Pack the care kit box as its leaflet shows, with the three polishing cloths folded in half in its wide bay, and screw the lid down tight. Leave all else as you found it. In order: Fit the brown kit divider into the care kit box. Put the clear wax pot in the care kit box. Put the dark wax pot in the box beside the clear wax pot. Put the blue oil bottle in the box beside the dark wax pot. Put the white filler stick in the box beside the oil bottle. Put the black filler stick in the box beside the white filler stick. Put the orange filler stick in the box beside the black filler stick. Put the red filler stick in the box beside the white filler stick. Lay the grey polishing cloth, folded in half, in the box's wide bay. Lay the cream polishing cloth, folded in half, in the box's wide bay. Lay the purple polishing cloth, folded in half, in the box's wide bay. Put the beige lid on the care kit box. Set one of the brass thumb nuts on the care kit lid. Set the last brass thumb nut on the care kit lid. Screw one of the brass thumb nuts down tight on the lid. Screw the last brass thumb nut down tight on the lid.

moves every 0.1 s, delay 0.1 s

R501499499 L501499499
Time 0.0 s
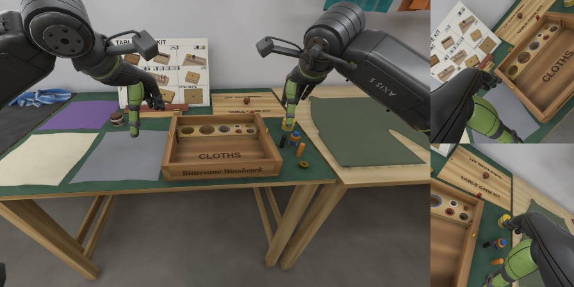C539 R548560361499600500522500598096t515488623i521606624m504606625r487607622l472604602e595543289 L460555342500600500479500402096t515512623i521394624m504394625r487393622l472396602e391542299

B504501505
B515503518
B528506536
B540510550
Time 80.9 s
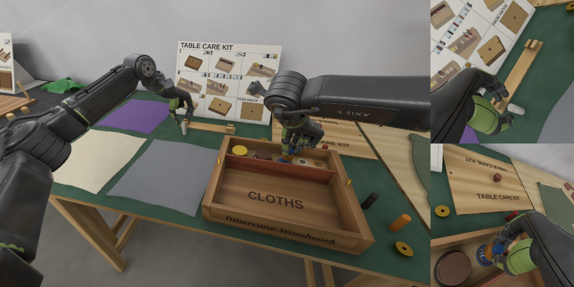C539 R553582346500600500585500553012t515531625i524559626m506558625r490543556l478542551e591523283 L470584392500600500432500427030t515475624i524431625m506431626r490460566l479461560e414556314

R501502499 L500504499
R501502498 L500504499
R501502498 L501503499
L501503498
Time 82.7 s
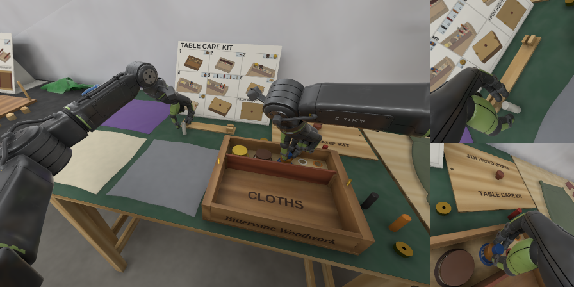C539 R553585346500600500585500553012t515531625i524559626m506558625r490543556l478542551e591525284 L470588392500600500432500427030t515476624i524431625m506431626r490460566l479461560e414558314

hold
R501500498t502506498i499495498m500500501 Lt500495500i500505500m500506500
Rt500501500i500500501m500500501
Rt500498500i500502500m500502500 Lt500495500i500505500m500506500
Rt500496500i500504500m500505500 Lt500495500i500505500m500506500
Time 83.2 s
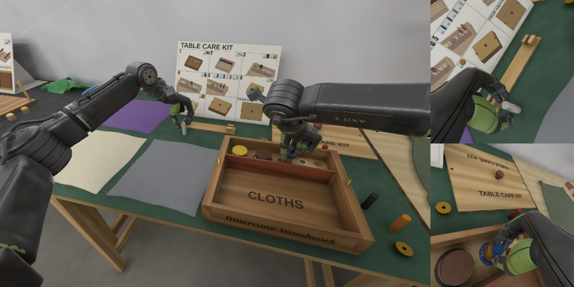C539 R553585346500600500585500553013t515531625i524560626m506558625r490543556l478542551e591525284 L470589392500600500432500427023t515472624i524434625m506435626r490460566l479461560e414558314

Rt500495500i500510500m500508500r500499502l500499501 Li500505500m500506500
Ri499508499r500497503l500499504 Lt500496500i500505500m500506500
Rt500500499i499503499r500498506l500499503 Lt500495500i500505500m500506499
Rt500502500r500499504l501499505 Li500505500m500506500
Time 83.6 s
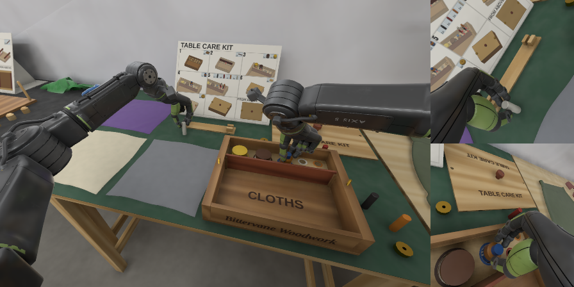C539 R553586346500600500585500553025t515526625i524568626m506565625r490541557l478541552e591525284 L470589392500600500432500427012t515468625i524440625m506442626r490460566l479461560e414558314

Ri500498500r500500503l500500503 Lt500500499i500500499m500506500
Rr500500502l500500503 Lt500496499i499503499m500500499
Rr500500502l500500502 Lt501491497i499504498m500501498r500500498l500500498
Rr500500502 Li499505499r500500497l501500497
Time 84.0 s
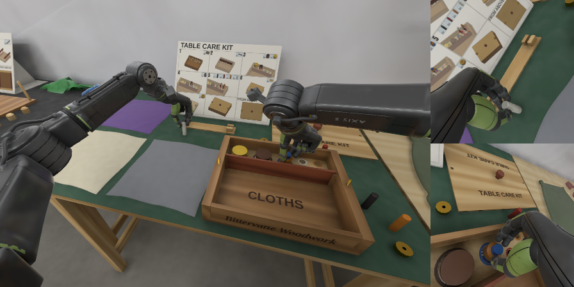C539 R553586346500600500585500553023t515528625i524566626m506566625r490540562l478540557e591525284 L470588392500600500432500427008t515467624i524441625m506448626r490460566l479461560e414558314

Rr500500502 Lt501493498
Rr500500502l501500501 Lt501495499r500500497l501500497
Rr500500502 Li499506498r500500497
Rl500499501 Ll500500498
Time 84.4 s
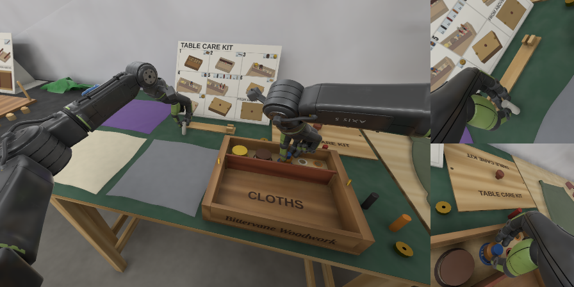C539 R553586346500600500585500553023t515528625i524566626m506566625r490540565l478540559e591525284 L470588392500600500432500427006t515465624i524441626m506447624r490460563l479461557e414558314

Rl500499501
Lt502494498m500500501r500499498l500499499
hold
hold
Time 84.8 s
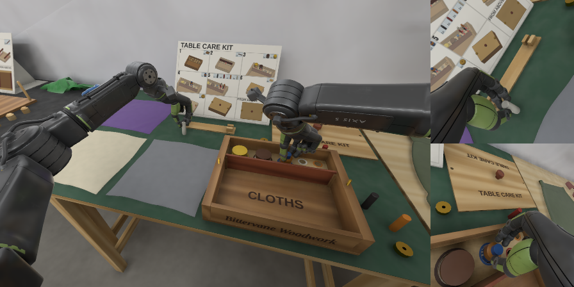C539 R553586346500600500585500553023t515528625i524566626m506566625r490540566l479539560e591525284 L470589392500600500432500427006t514465624i524441626m506447625r490460560l479461555e414558314

hold
hold
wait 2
R501497499t500497500i500503500m500503500 L501495499500501500500
R501495499500499500500 L501491499500502500500
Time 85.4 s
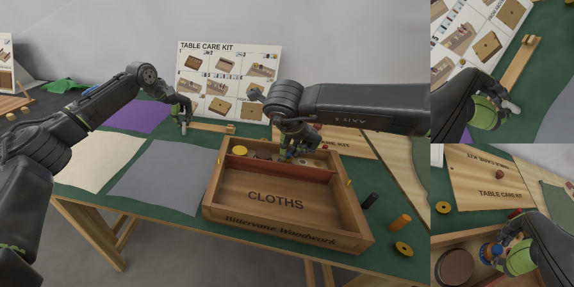C539 R553586346500600500585500553023t515528625i524566626m506566625r490540566l479539560e591525284 L470588392500600500432500427006t515465624i524441626m506447625r490459559l479460554e414558314

R501492499500498500500 L500485499500503500500
R500489499500498500500 L500481499500504500500
R500486499500497500500 L501477499500505500500t502494499m500500499r499499499l500499499
R500483499500496500500 L502472498500506500500
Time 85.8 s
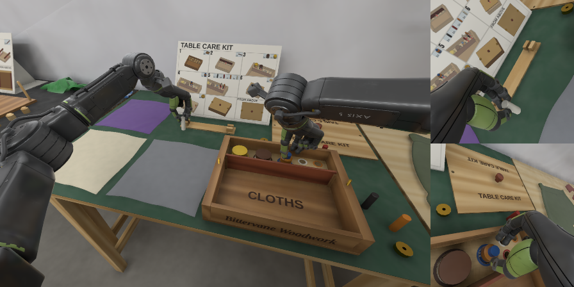C539 R553582346500600500583500555029t515525625i524569626m506569625r490540566l479539560e591524283 L470582392500600500428500431006t515465624i524441626m506447625r490459559l479460554e415556315

R501481498500496500500 L505468496500507500500
R502480498500496500500 L511467494500508500500
R505480496500496500500 L520476490500508500500
R508481494500495500500 L529486486500508500500e512491504
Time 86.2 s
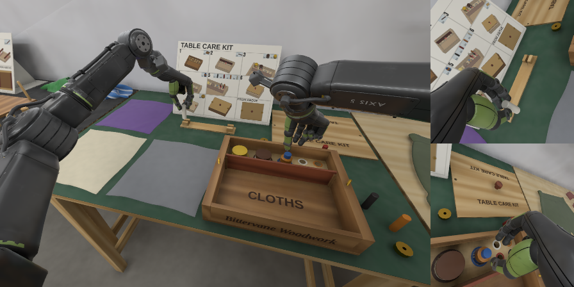C539 R554574345500600500580500561029t515525625i524569626m506569625r490540566l479539560e592521281 L473569390501600500421500439006t515465624i524441626m506447625r490458559l478459553e420550317

R511485491500495500500 L533494484500508501500
R514489488500495500500 L534497483500508500500t503493498i499506498
R515494487500495501500 L533499483500508500500
R516497487500496501500e518498484 L534499483500509500500r500499499l500500499
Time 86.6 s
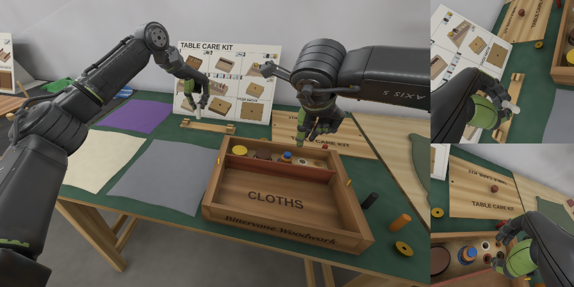C539 R558568341500600500575500567029t515525625i524569626m506569625r490540566l479539560e598518276 L487567384500600500414500449006t515465624i524441626m506447625r490458559l478459553e425548318

R517498486500496500500 L533498483500509499500m500502499
R517499485500495500500 L533499482500508499500i498507498
R516499486500495500500 L533499483500508500500r500500499
R516498487500495500500 L533499484500508500500t502493498
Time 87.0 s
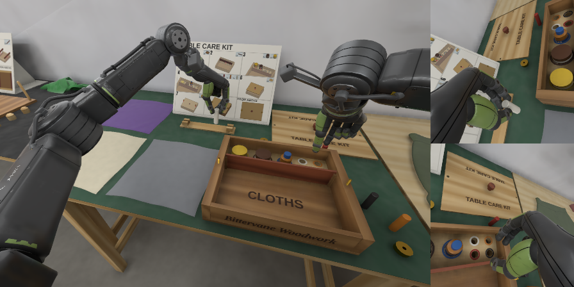C539 R566568336500600500570500572029t515525625i524569626m506569625r490540566l479539560e606518269 L502567377500600500408500461006t516465624i524441626m506448624r490457558l478459552e431549320

R516499487500495500500 L533499483500508500500t502492498e519497503
R516499486500496500500 L533499483500509500500e520497502
R516499486500496500500 L532498483500509500500e522497502
R516499486500495500500 L532498483500508499500
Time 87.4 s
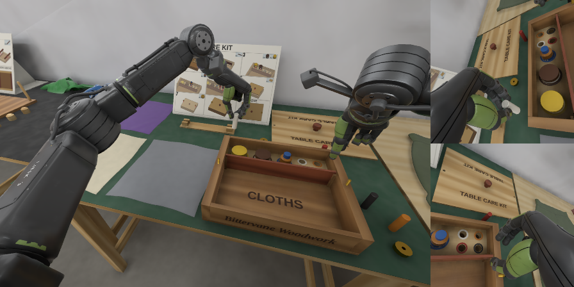C539 R573568330500600500564500576029t515525625i524569626m506569625r490540566l479539560e614520261 L517567370500600500403500474005t516465624i524441626m506448624r490458557l478459552e440548322

R515498486500495500500 L532498484500508499500
R515498487500495500500 L532499484500508500500
R516499487499495500500 L532499483500508500500
R516499486499496500500 L532499483501508500500
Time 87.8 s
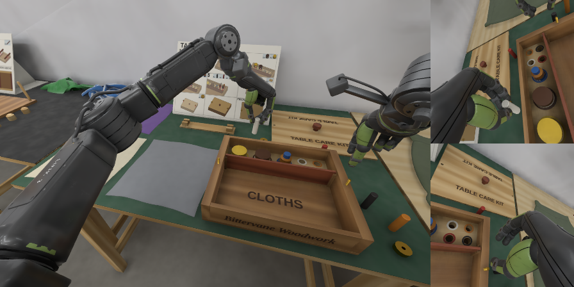C539 R580568325500600500558500581029t515525625i524569626m506569625r490540566l479539560e621523252 L532567363500600500401500486005t516465624i524441626m506448624r490458557l478459552e450547322

R515498486500496500500 L532499484501508499500
R514498487500495499500 L531499484500508499500
R514499487500495499500 L531499483500508500500
R515499487500495500500 L531499483500508500500e532490493
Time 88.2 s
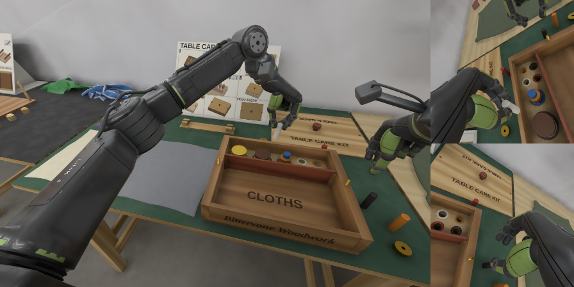C539 R586570320500600500553500585029t515525625i524569626m506569625r490540566l479539560e624529244 L545569357500600500400500499005t516465624i524441626m506448624r490458557l478459552e461548322

R514502487500496500500 L531499483500508500500e530488490
R512506489500497500500 L530500485500508500500e530486487
R507511492500498500500 L525506487500507499500e525492490
R503514496 L518512490501504499500i498508497r500499499l500499499e515499494
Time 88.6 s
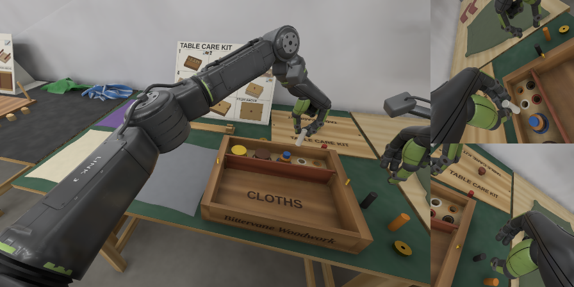C539 R592572315500600500548500588029t515525625i524569626m506569625r490540566l479539560e628534235 L559569351500600500401500512005t516465624i524441626m506448624r490458557l478459552e474543318

R500513498 L509517494e505503499
R499510499 L502518498e499504502
R498508500 L499516499e497504503
R499508499 L499514499500501500500e499505501
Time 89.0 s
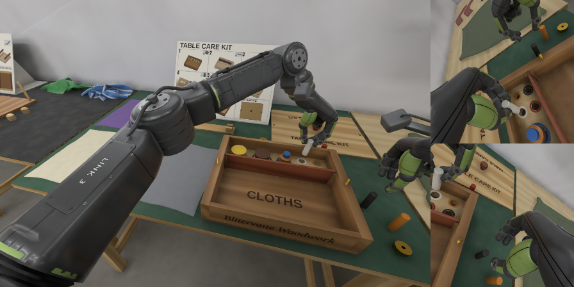C539 R592577314500600500548500588029t515525625i524569626m506569625r490540566l479539560e629537233 L563577349500600500401500514005t516465624i523441626m506448624r490457556l478458551e477544317

R499505499 L499510499e499504500
R499503499 L499506498
L499502499
hold
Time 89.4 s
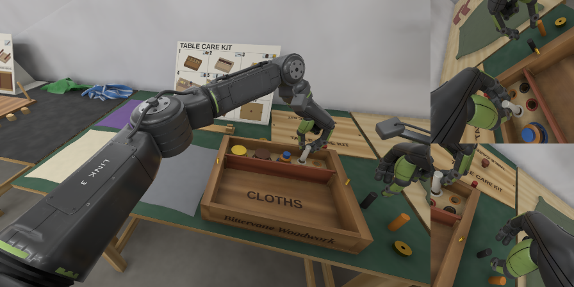C539 R592580314500600500548500588029t515525625i524569626m506569625r490540566l479539560e629538233 L563581349500600500401500515005t516465625i523441626m506448624r490457556l478458551e476545318

hold
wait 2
R498498500 L497499499
hold
R498499500 L497499500
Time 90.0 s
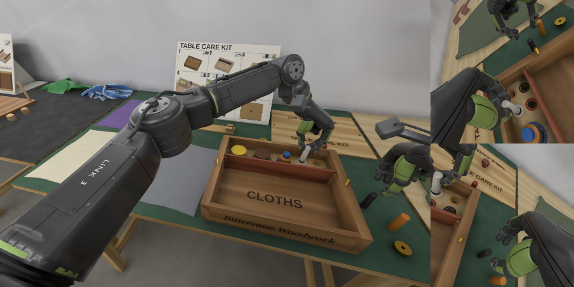C539 R592580314500600500548500588029t515525625i524569626m506569625r490540566l479539560e629538233 L562582349500600500401500515005t516465625i523441626m506448624r490457556l478458551e476546318

hold
hold
hold
L500499499t501492497m500499500r500500499
R499502499 L501500500
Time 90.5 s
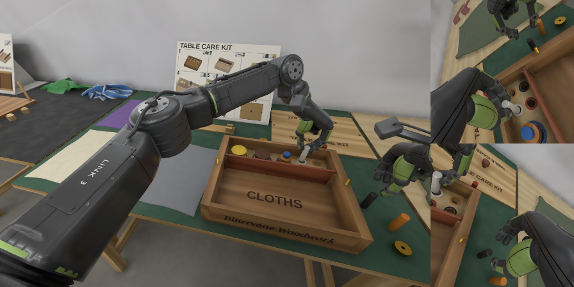C539 R592580314500600500548500588029t515525625i524569626m506569625r490540566l479539560e629538234 L562582349500600500401500515005t515465624i523441626m506448624r490457556l478458551e475546318

R499504499 L501501500
R499504500 L500501500
R500504500 L500501500
R500504499 L499501499
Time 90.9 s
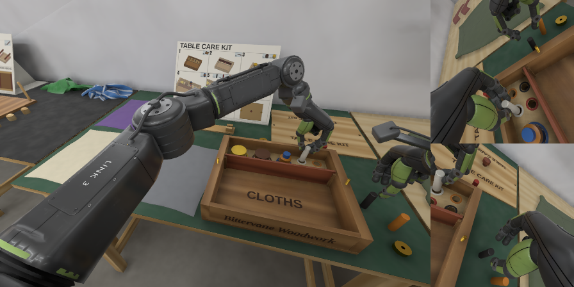C539 R592582315500600500548500588029t515525625i524569626m506569625r490540566l479539560e630539234 L563582349500600500401500515006t515465624i523441626m506447624r490457556l478458551e477546318

R500503499
R499503500 L498501499
R499504500
R499505499 L499501500
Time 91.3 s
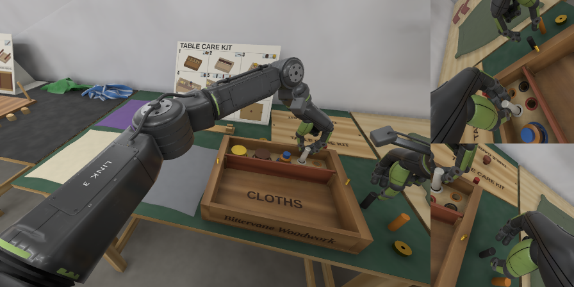C539 R592584315500600500548500588029t515525625i524569626m506569625r490540566l479539560e630540234 L563583349500600500401500515006t515465624i523441626m506447624r490457556l478458551e476547318

R499504499 L499501499
R499504499 L499501499
R499504499 L499501499
R499504499 L499502499
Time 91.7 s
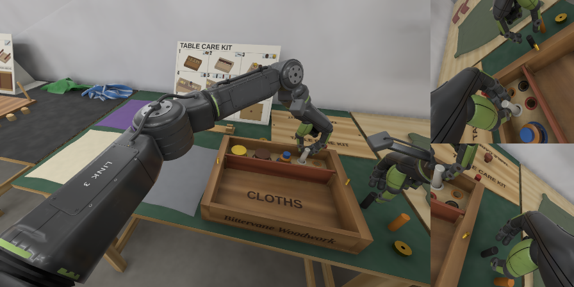C539 R592587315500600500548500588029t515525625i524569626m506569625r490540566l479539560e630540234 L563584349500600500401500514006t515465624i523441626m506447624r490457556l478458551e476547318

R499503499
R499504500 L498501499
R499504500 L499501499
R498504499 L499501500
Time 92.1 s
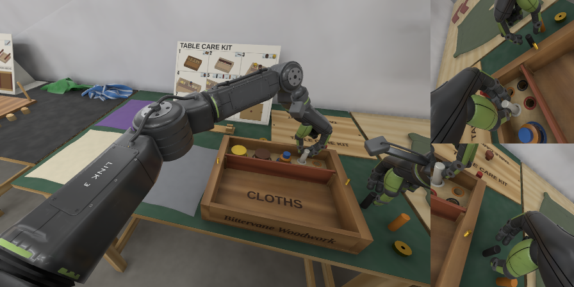C539 R593589315500600500548500588029t515525625i524569626m506569625r490540566l479539560e630541234 L563585349500600500401500515006t515465624i523441626m506447624r490457556l478458551e476548318

R498502499 L499500499
hold
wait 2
Rt500507500i500494500m500495500 Lt501496499i500504499
Lt500499500i500501500
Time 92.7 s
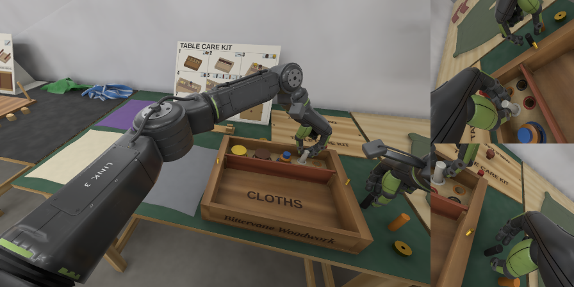C539 R592590315500600500548500588029t515525625i524569626m506569625r490540566l479539560e630542234 L563586349500600500401500515006t515465624i523441626m506447624r490457556l478458551e476548318

Rt500507500i500494500 Lt500502500i500498500m500498500
Rt500506499i500494499m500495500 Lt500504500i500496500m500495500
Rt500505499i500494499m500495500 Lt500504500i499496500
Rt500505500i500494500m500495500 Lm500495500r500500501
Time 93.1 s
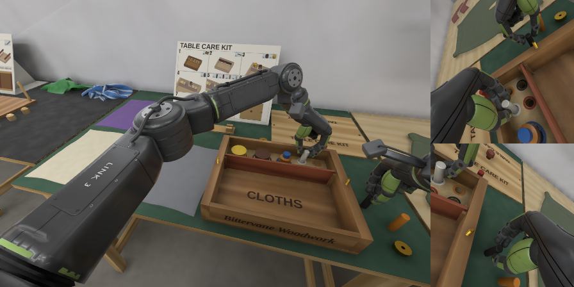C539 R592590315500600500548500588015t515532625i524562626m506563625r490540566l479539560e630542234 L563586349500600500401500515010t514467624i524439626m506445624r490457556l478458551e476548318

Rt500499500i500501500m500495500 Lt500501500i500499500m500495501r500501502l500500503
Ri500501500m500495500 Lm500495501r500502506l501502505
Rm500495500 Lr500501504l501503506
Rm500495500 Lr500503504l501501503
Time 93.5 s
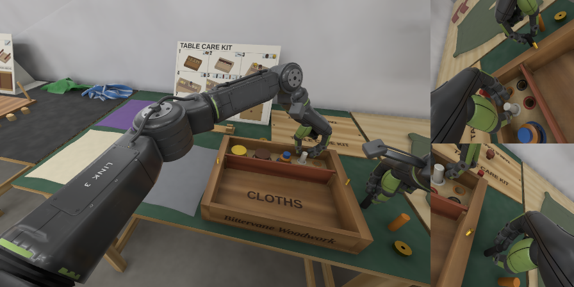C539 R592590315500600500548500588010t515533625i524560626m506557625r490540566l479539560e630542234 L563586349500600500401500515017t514469624i524436626m506439624r490458558l478458554e476548318

Rt500501500i500499500m500497500 Lr500502503l500500502
Rt500506499i499497499m500499499r500500499l500500499 Lr500501503l500500502
Rm500500499r500500497l500500497 Lr500500502
Ri499497499m500499499l501500497 Lr500500502
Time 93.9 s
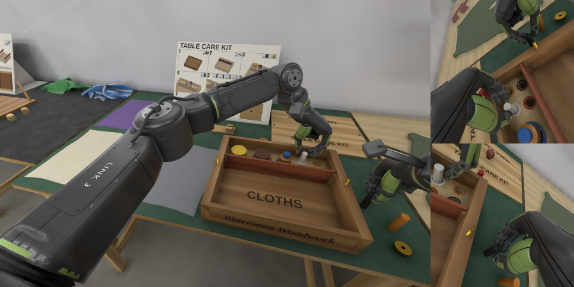C539 R592590315500600500548500588008t515533624i524560625m506553625r490540566l479539560e630542234 L563586349500600500401500515018t515469624i524436626m506437625r490461563l478460557e476548318

Rr500500497 Lr500500502
Rt501504499i500496499r500501498l501501498 Ll501500501
Rt501505499r500501498 Lr500499501
Rr500501498l500501498
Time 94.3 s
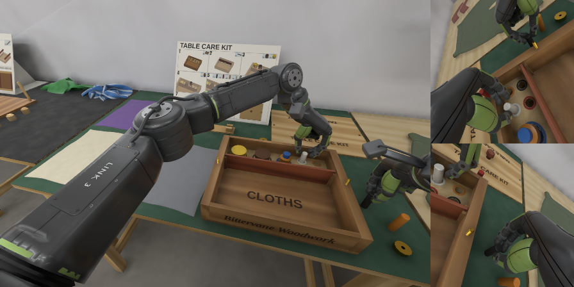C539 R592590315500600500548500588007t515535624i524560625m506553625r491540562l479539557e630542234 L563586349500600500401500515018t514469624i524436626m506437625r490461565l478460559e476548318

Rt501506498i499495499m500498499r499501497l500500498
Rl500500498
Rt501506498l500501498
Ri499494498r500501499
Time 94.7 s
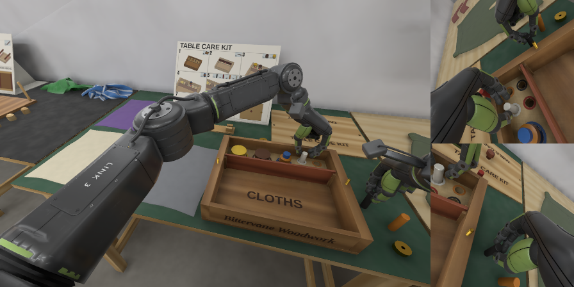C539 R592590315500600500548500588005t515536624i524560626m507552624r490541559l479540554e630542234 L563586349500600500401500515018t514469624i524436626m506437625r490460566l479460559e476548318

Rr500501499
Rt501507498
Rr500500499l500500499
hold
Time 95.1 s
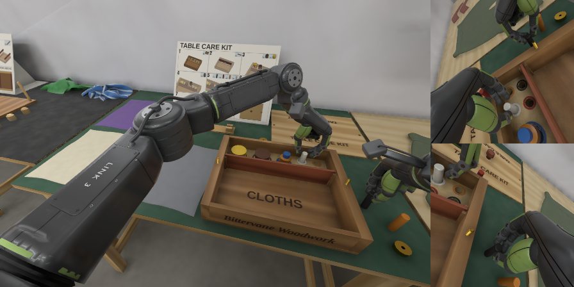C539 R592590315500600500548500588005t515535624i524559626m507552624r490542558l479541553e630542234 L563586349500600500401500515018t514469624i524436626m506437625r490460566l479460559e476548318

Rt502507498
Rr500501499
Rt502508498
Rl500501499 L499497499500499500500
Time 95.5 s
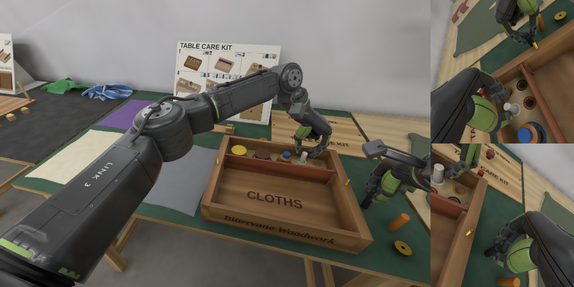C539 R592590315500600500548500588005t515536624i524559626m507552624r490542557l478541552e630542234 L563586349500600500401500515018t514469624i524436626m506437625r490460566l479460559e476548318

R499497499i499494498r500500499 L499494499
R499494499500501500500 L498489499500498500500
R499491500i498493498e499494500 L498485499500496500500
R499489500500502500500 L498480499500495499500
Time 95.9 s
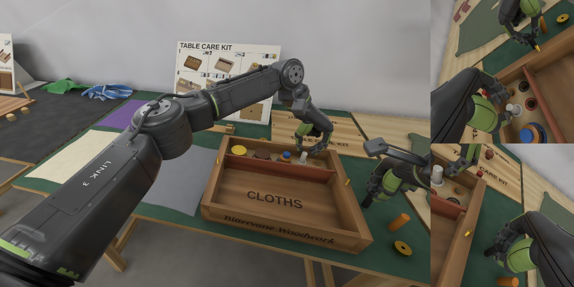C539 R592589315500600500548500588005t515536624i525560626m507552624r490543556l478542551e630541234 L563583349500600500401500512018t514469624i524436626m506437625r490460566l479460559e476547318

R499487499500503500500 L496475499500495499500
R499485499500503500500 L489474499500494500500
R499483499500503500500 L478478499500492500500
R499481500500503499500 L469485499500492500500e464488508
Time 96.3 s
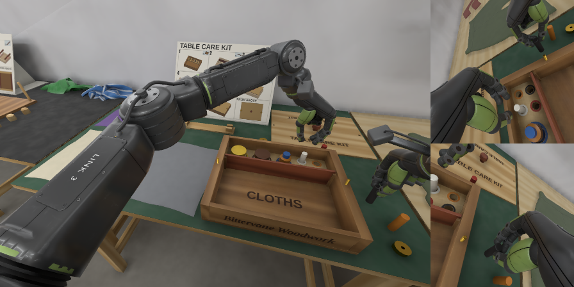C539 R592584315500600500552500586005t515536624i524560626m507551624r490543556l478542551e629539234 L560573349500600500400500503018t514469624i524436626m506437625r490460566l479460559e472542318

R498481500500503499500 L464492500500492500500e459491507
R498481499500504500500 L464497500499492500500e460495505
R499481500500504500500 L464498500500492500500
R498482501500503500500 L464497499500492500500
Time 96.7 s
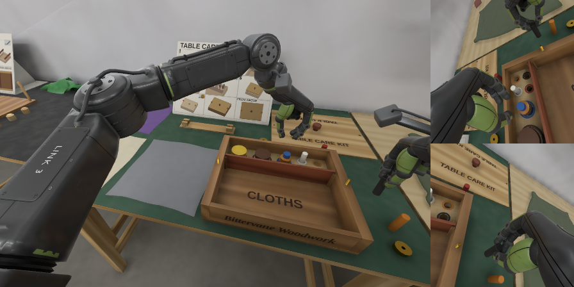C539 R592575315500600500556500583005t515536624i524560626m507551624r490543556l478542551e629535235 L545570349500600500401500490018t514469624i524436626m506437625r490460566l479460559e455538322

R497483502500503500500 L463497500500492500500
R494484505500504500500 L463497500500492500500
R492487508500504499500 L463497500499492500500
R489491510500503499500 L463498500499492500500e466496493
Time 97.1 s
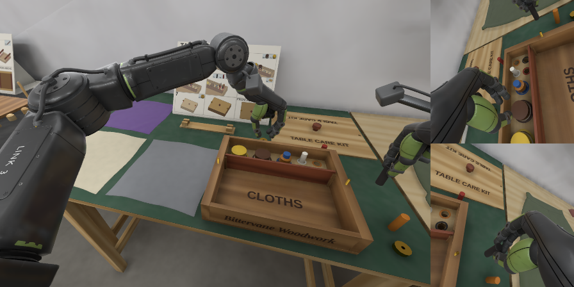C539 R591569317500600500561500579005t515536624i524560626m507551624r490543556l478542551e627532239 L529570349501600500403501477018t514469624i524436626m506437625r490460566l479460559e438537321

R488495511500503500500 L463498500500492500500
R488497512500504500500 L463497500500491501500
R488498512501504500500m500500501e490489516 L464497500500492501500
R487499512501503500500 L463498500500492500500
